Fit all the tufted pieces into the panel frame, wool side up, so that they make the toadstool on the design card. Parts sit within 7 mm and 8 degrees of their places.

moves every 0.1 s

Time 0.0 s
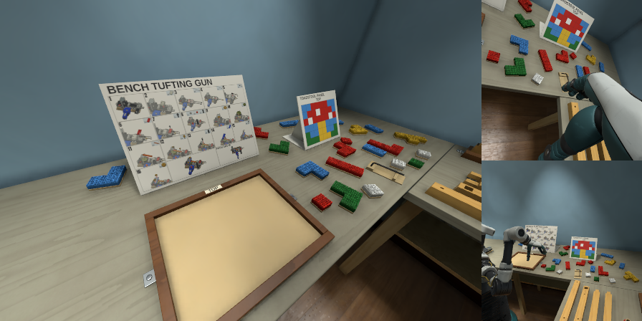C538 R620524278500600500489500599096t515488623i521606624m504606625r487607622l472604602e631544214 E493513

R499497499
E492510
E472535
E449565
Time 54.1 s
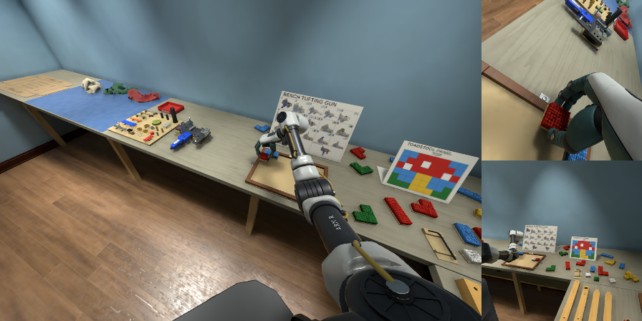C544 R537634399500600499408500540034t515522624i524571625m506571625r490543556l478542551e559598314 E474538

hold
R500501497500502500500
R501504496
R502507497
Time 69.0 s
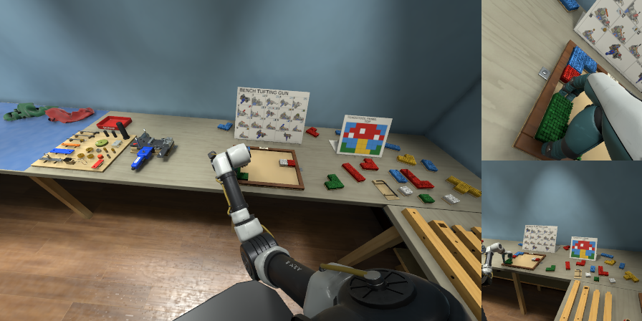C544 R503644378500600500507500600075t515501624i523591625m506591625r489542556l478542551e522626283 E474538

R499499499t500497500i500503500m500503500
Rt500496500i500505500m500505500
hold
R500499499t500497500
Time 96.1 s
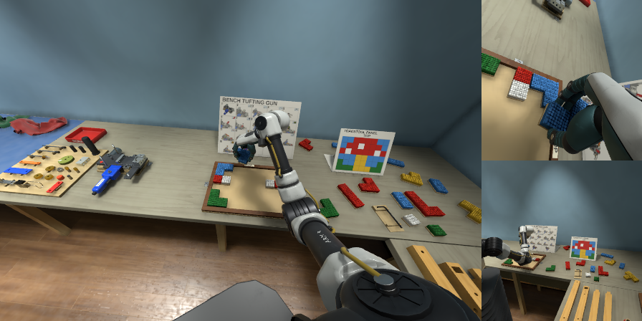C544 R510621378500600500407500536034t515522624i523570625m506571626r490543556l478542551e550611306 E474538

hold
hold
Ri500493499m499492497
hold
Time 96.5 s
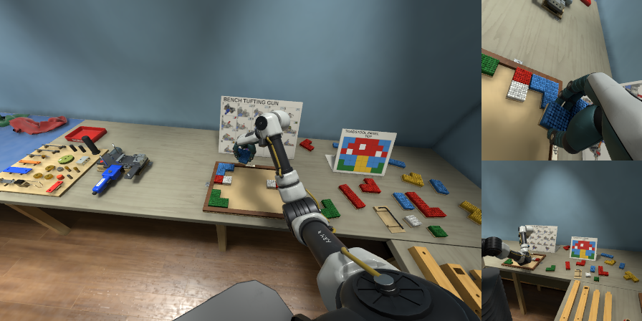C544 R511621378500600500407500536034t515522624i524571625m506571625r490543556l478542551e552611305 E474538

hold
hold
hold
R506500498500499500500
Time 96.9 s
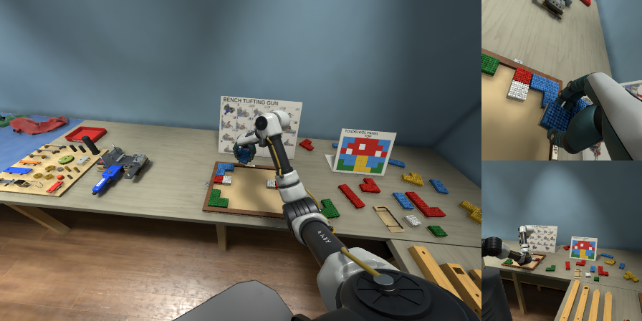C544 R511621378500600500407500536034t515522624i524571626m506571625r490543556l478542551e552611305 E474538

R515502497500497500500
R526505495500495500500
R535507494500493500500
R542509493500491500500
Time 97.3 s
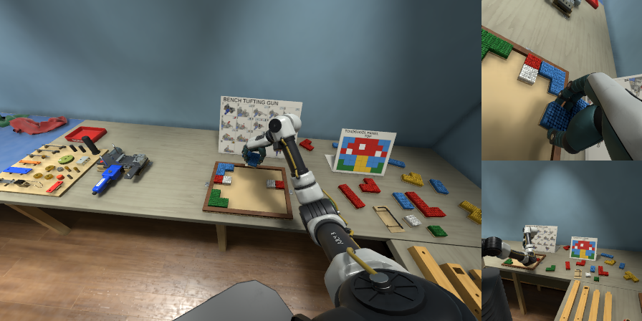C544 R521624376500600500404500530034t515522624i524571626m506571625r490543556l478542551e564610303 E474538

R545510492500491500500
R546510492500491500500
R546510492500491500500
R542511493500491500500
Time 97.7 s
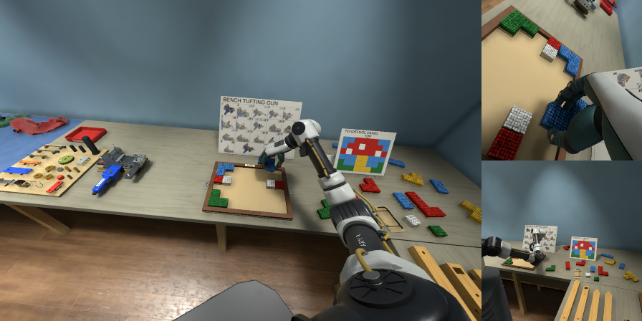C544 R543629373500600500401500515034t515522624i524571626m506571625r490543556l478542551e583603299 E474538

R536511494500492500500
R526510496500495500500
R515509497500497500500
R506505497
